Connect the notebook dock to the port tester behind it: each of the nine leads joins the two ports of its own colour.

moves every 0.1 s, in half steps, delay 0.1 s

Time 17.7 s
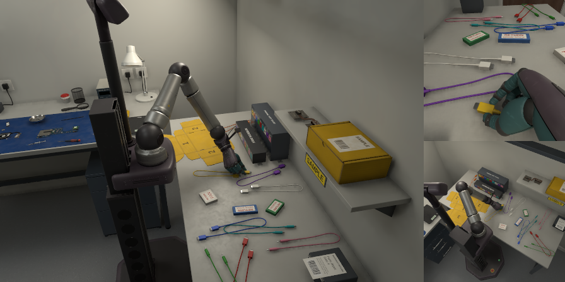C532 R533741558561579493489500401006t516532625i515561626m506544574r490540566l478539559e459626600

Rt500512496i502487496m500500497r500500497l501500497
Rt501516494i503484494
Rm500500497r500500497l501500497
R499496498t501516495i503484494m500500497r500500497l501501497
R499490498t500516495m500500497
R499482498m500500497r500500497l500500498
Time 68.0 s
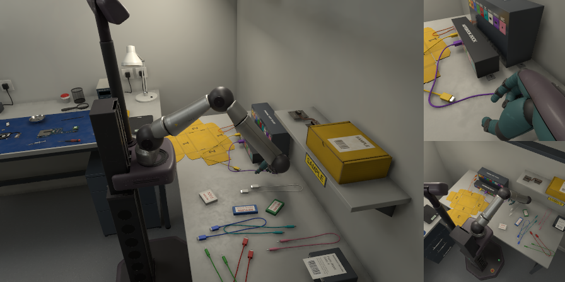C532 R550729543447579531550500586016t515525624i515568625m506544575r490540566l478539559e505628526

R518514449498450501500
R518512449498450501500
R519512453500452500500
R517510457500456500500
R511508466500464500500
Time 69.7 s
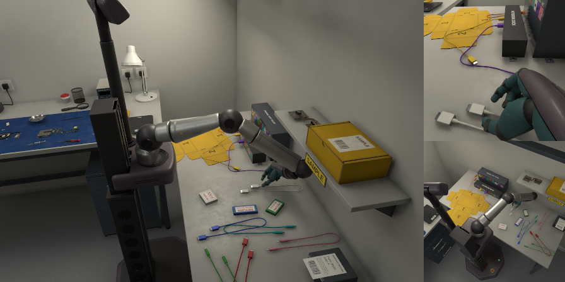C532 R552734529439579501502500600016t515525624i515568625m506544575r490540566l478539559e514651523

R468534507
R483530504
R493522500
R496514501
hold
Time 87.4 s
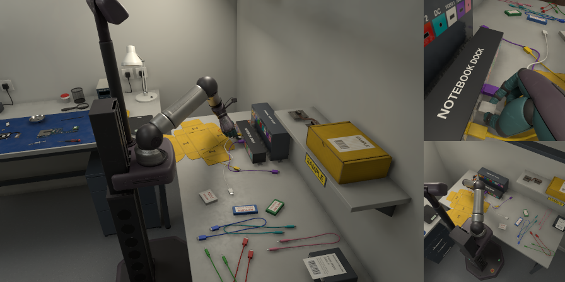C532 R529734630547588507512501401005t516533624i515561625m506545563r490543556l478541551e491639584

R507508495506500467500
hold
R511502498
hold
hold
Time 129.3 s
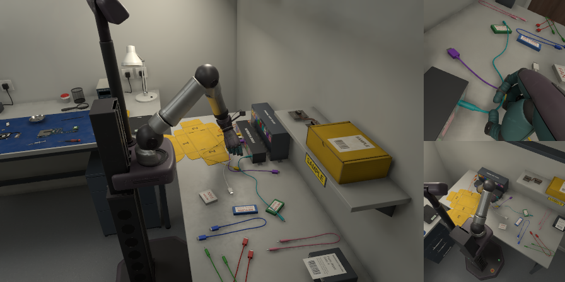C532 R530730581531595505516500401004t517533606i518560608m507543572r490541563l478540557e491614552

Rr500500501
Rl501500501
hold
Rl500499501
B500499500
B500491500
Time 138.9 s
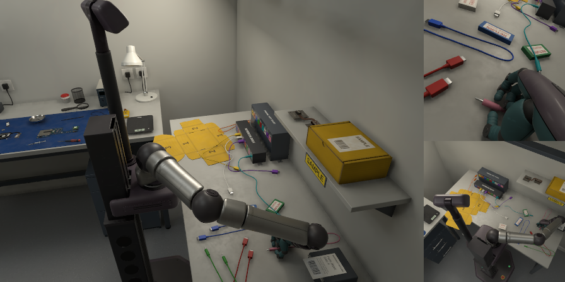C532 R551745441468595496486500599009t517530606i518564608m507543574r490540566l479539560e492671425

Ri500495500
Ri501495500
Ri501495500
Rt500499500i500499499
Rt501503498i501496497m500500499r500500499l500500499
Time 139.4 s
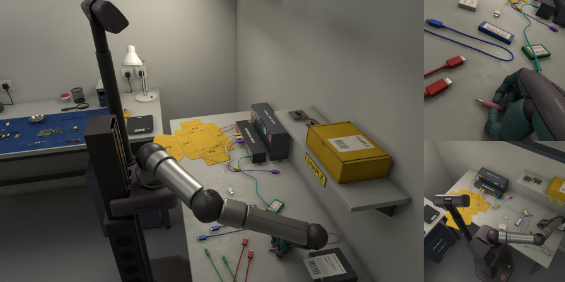C532 R551745441468595496486500599001t517535606i519557608m507543574r490540566l479539560e492671425

Rt502509495i502491494m500500497r500500497l500500497
Rt502513492i503487492l501500497
Rt501512493i502489493m500500497r500500497
R497498502t501514493i502487493m500500497r500500497l501501497
R498492501m500500497
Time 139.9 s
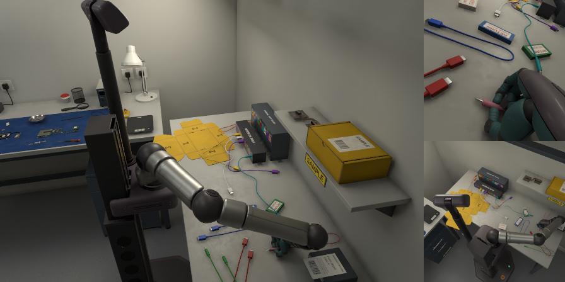C532 R551746441468595496486500599000t518536605i519556606m507543570r490540562l479539556e492671425

R498486501m500500497r500500497l500500498e496500498
R498478501t501512494i501488494m500500497r500501497l500500498
R497474502t501507496i500492496m500500497l500500498
R497474502t501505497i499494497m500500497r500501498l500501498
R498480501
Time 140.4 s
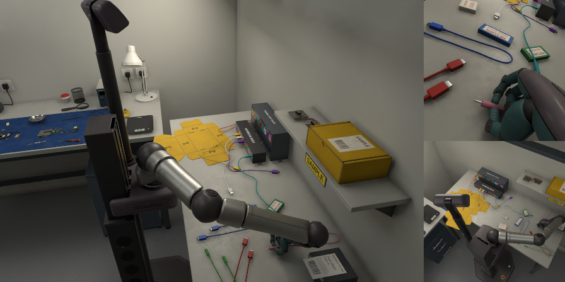C532 R551743441467594495486500599000t517536606i520555608m507543566r491540558l479540553e491670425

R498488501i501495497m500501498r499501499l500501499
Rt501506497l500501499
hold
Rm500501499r500502499l500501499
hold
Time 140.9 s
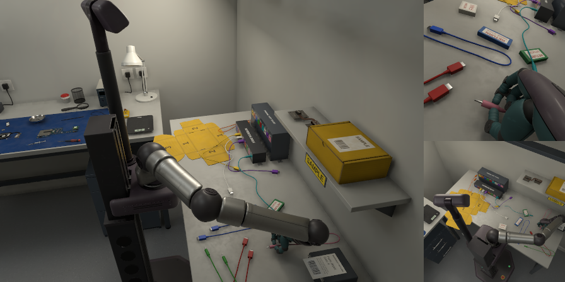C532 R551741441467594495486500599000t518535606i519555608m507545563r490542556l478542551e491669424

hold
Re505492504
Re512472511
Re521452520
Re526440528
Re531438535
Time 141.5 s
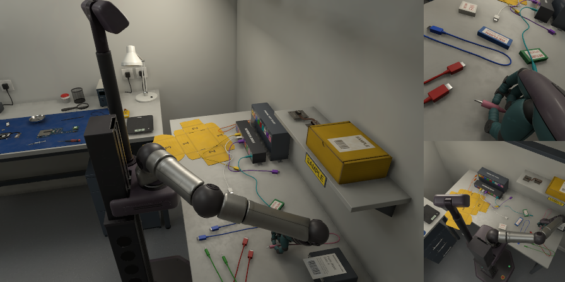C532 R551741441467594495486500599000t518535606i519555608m507545562r490543556l478542551e492666426

R498498501e532442539
Re531446542
Re533452545
Re537456550
Re537460554
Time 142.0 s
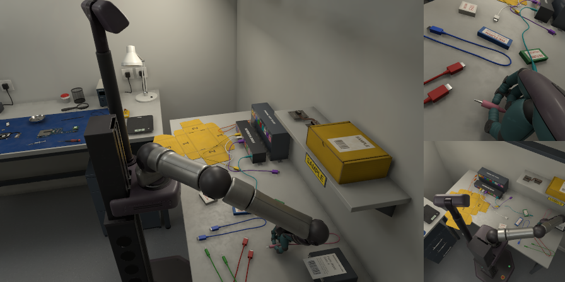C532 R551741442467594495486500599000t518535606i519555608m507545562r490543556l478542551e498654433

Re537468554
Re536472556
Re537478557
Re538484559
Re539490560
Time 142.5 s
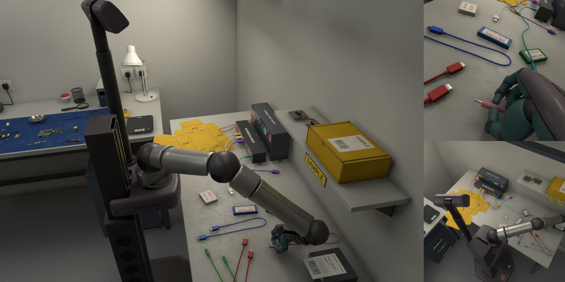C532 R551741442467594496486500599000t518535606i519555608m507545562r490543556l478542551e505648443

Re536494563
Re536500563
Re536506563
Re537512564
Re534516564
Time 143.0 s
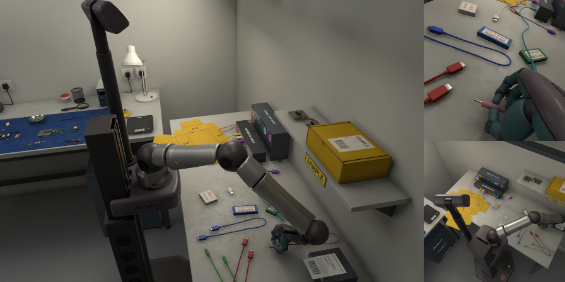C532 R551741442467594496486500599000t518535606i519555608m507545562r490543556l478542551e512646455

R497496499e531518559
R496486501500502500500e518506544
R490472500500506500500e505486528
R481448501498516501500
R471422500499524503500
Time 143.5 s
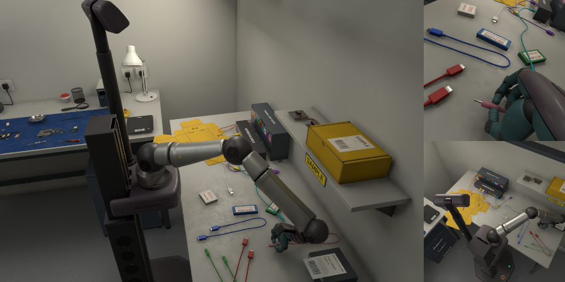C532 R550739441467594496488500599000t518535606i519555608m507545562r490543556l478542551e517648465

R465396502499532503500
R458376502501538504500
R453364503501542504500e448392516
R452358501501544504500e443396520
R455358504501544504500e440400522
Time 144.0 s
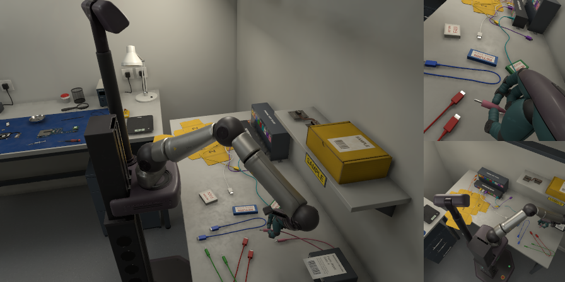C532 R543718442465594503511500599000t518535606i519555608m507545562r490543556l478542551e510630467

R461358507502544506500e437406524
R469356514503544505500e435412525
R478356520503544505500e434420531
R486354526502544503500e433426534
R492354530502544503500e433432536
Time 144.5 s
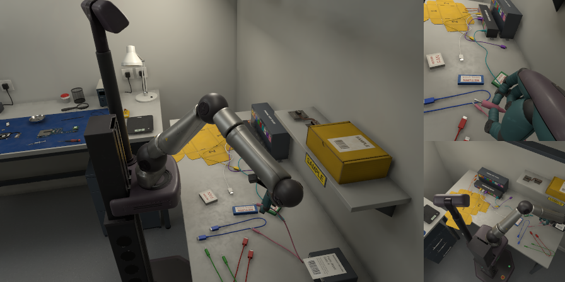C532 R537690444465593515540500592000t518535606i519555608m507545562r490543556l478542551e498612472

R495354532502544503500
R495356532503544505500
R495356532503544505500t502506497
R495356535503544505500
R497360541502544503500
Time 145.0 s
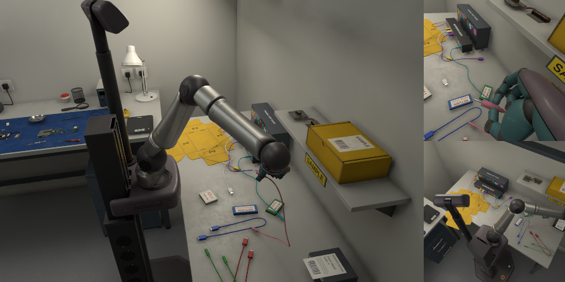C532 R537662451469591526565500576000t518535606i519555608m507545562r490543556l478542551e484599480

R497368553504544502500t501508497i500494498
R501384569504544502500
R504400587504544502500
R506416608504544502500
R506430622506544501500
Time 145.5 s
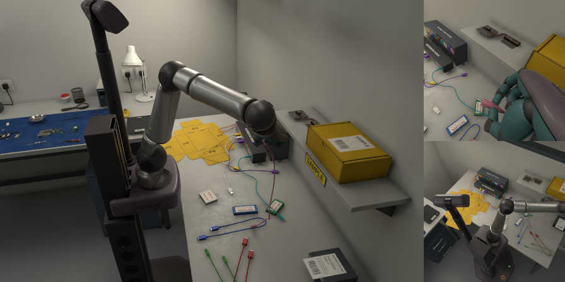C532 R538638463477590536584501554000t519536606i518556609m507545562r490543556l478542551e468590488

R503446631506544501500
R501458635506544501500i502492495
R493474638506544501500t501509495i502491494
R489484643504544499500t501511494i502490494
R485494644504544499500t501512493i502488493
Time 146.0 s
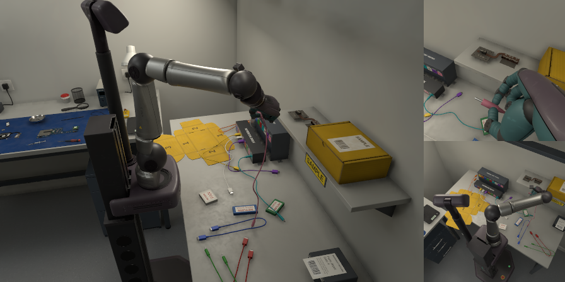C532 R539629490487589544596501527000t519536606i519555608m507545562r490543556l478542551e443584494

R483500645503544498500t502514492i503487492
R482512641502546499500t502515491i503486491
R480524637502546499500
R476542631499546498500t501511494i502490494
R473560623499544498500t501509495i502491495
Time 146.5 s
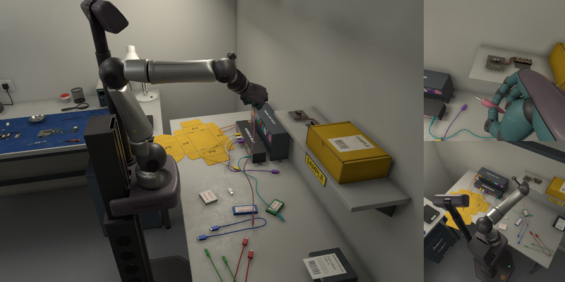C532 R536631518501588547600501497000t519536606i519555608m507545562r490543556l478542551e421586489

R469578614497544499500t500506497i501494497
R467590610497544499500
R466596606497544499500
R464598607498544501500
R466600606498544501500e551488525
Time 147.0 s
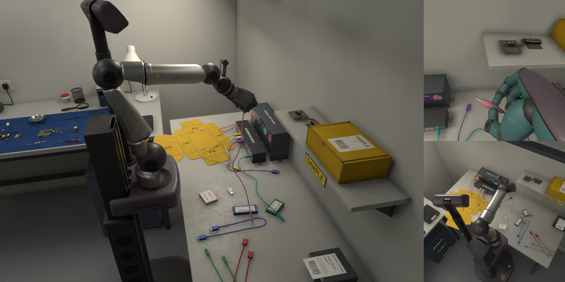C532 R531647540515589542595500467000t518536606i519555608m507545562r490543556l478542551e415587491

R466600606497544502500
R469602604497544502500t501509495i502492495
R471602600498544501500t501510494i502490494
R477604591501544497500t501512494i502489493
R482610583501544497500t501510495i501491494
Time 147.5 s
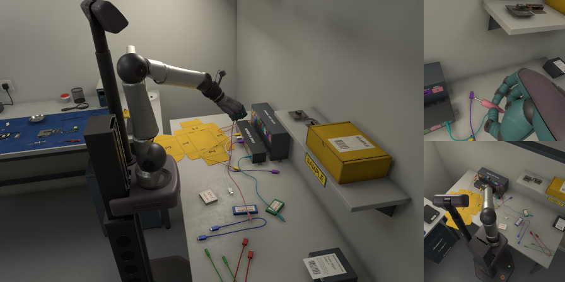C532 R524668560523591534581501441000t518536606i519555608m507545562r490543556l478542551e434584494

R488620574501544497500t501507497i501493496e718556581
R488630567500544500500e682572613
R487636560498546501500e647584629
R489636554497544502500e613590636
R489622544497538502500e542566639
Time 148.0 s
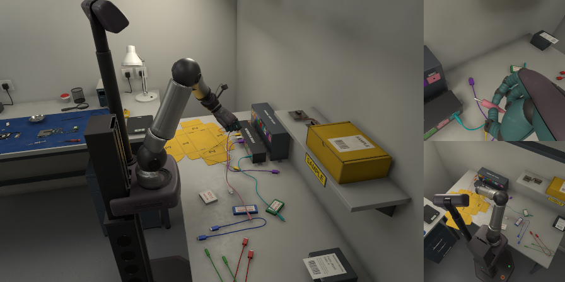C532 R522692574532591525560501420000t518536606i519555608m507545562r490543556l478542551e476594507

R492602537498532501500e474540639
R492582530500528500500t501508496e431522632
R493580532500528500500t501510494i501491494e417530634
R493594539501532502500t502512493i502489493e420554645
R496608547499536503500t502513493i503488493e429580651
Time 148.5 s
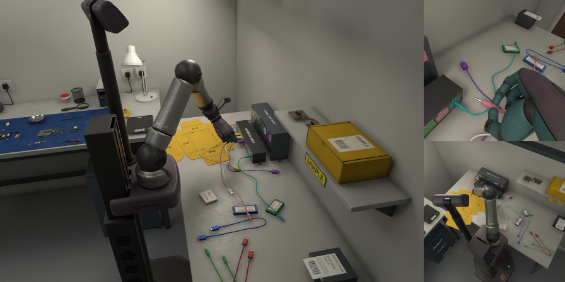C532 R521712581536592516541500409000t518536606i519555608m507545562r490543556l478542551e475603534

R494610548499536503500t501511494i502489494e443594639
R495596542500532500500t501513493i502488493e458592612
R496574529500524500500t502514492i503487491e474576579
R496548519500516500500i500487491e485554549
R497526509t502510494i499491494
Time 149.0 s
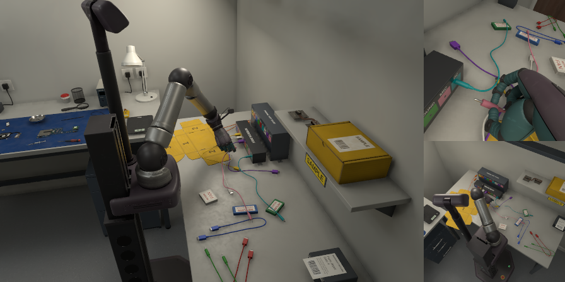C532 R520732589537593507520500402000t518536606i520555608m507545562r490543556l478542551e464619558

Rt501507497i501494497
hold
hold
hold
hold
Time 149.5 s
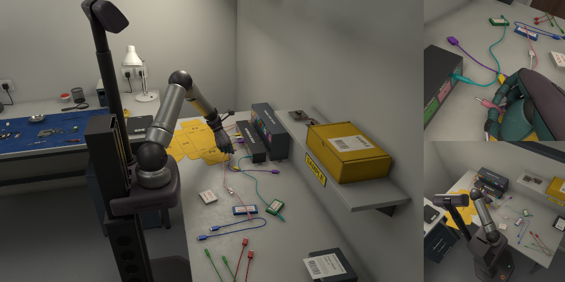C532 R520734590537593506518500402000t519536606i519555608m507545562r490543556l478542551e463623562

R499498496
R498498494
hold
R499498496
hold
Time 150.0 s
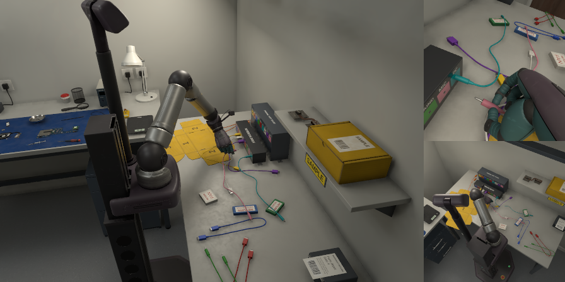C532 R520734590537593506518500402000t518536606i519555608m507545562r490543556l478542551e464623561

hold
R509504499498500501500
R522510500493498505500e505522514
R541518503490494510500e513540523
R556526508485492513500
R556524508486490512500
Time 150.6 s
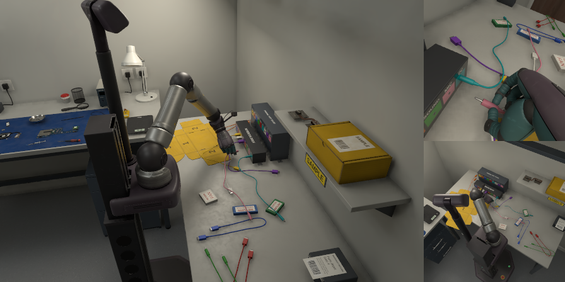C532 R524736590534594504519497402000t518536606i519555608m507545562r490543556l478542551e464625563

R547522504487492509500
R530512501
hold
hold
hold
